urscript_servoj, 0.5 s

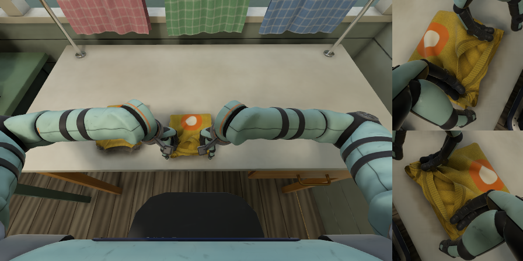R joints 57 39 -64 132 86 -110 111, 308 -35 874, -38 0 -92, 86 37 -36, 26, tips 12 20 105, 18 59 105, 3 59 105. L joints 55 49 -62 137 86 -104 105, 308 82 876, -39 1 -92, -85 37 36, 26, tips 12 -20 105, 18 -59 105, 3 -58 105. Torso joints 243. Base. Head 0 54. Camera 129 0 1350, 47 0 -88, 0 -100 0
servoj([1.0017, 0.6857, -1.1119, 2.3041, 1.5054, -1.9268, 1.9408]) # right
rq_move(173) # right
set_thumb([0.012, 0.020, 0.105]) # right
set_index([0.018, 0.059, 0.105]) # right
set_middle([0.003, 0.059, 0.105]) # right
servoj([0.9547, 0.8624, -1.0750, 2.3854, 1.5056, -1.8236, 1.8270]) # left
rq_move(173) # left
set_thumb([0.012, -0.020, 0.105]) # left
set_index([0.018, -0.059, 0.105]) # left
set_middle([0.003, -0.058, 0.105]) # left
set_torso([0.243])
set_base([0.000, 0.000, 0.0000])
set_head([0.0002, 0.9503])

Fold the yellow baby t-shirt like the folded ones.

servoj([1.0614, 0.7141, -1.1010, 2.3242, 1.6300, -1.9396, 1.9635]) # right
rq_move(153) # right
set_thumb([0.012, 0.017, 0.105]) # right
set_index([0.018, 0.062, 0.105]) # right
set_middle([0.003, 0.063, 0.105]) # right
servoj([0.9961, 0.8949, -1.0491, 2.4065, 1.6278, -1.8400, 1.8259]) # left
rq_move(156) # left
set_thumb([0.012, -0.018, 0.105]) # left
set_index([0.018, -0.062, 0.105]) # left
set_middle([0.003, -0.062, 0.105]) # left
set_base([0.000, 0.000, -0.0001])
set_head([0.0015, 0.9477])
